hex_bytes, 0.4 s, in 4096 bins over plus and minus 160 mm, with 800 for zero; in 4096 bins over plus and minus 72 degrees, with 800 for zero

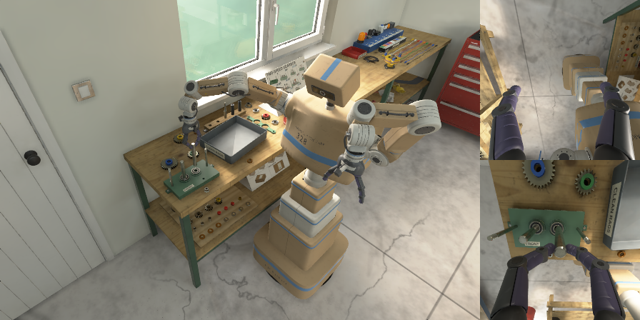R -231 949 1186, 0 100 1, 73 0 68, 15, tips 0 -16 146, 0 16 146. L 369 784 737, 0 100 0, -68 0 73, 126, tips 0 75 146, 0 -74 147. Base. Camera 1151, 0 66 75, 100 0 0

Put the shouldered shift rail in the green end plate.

79977D8108027FC801FFB800800800800800800800800800800800800000800800800800800800800800800
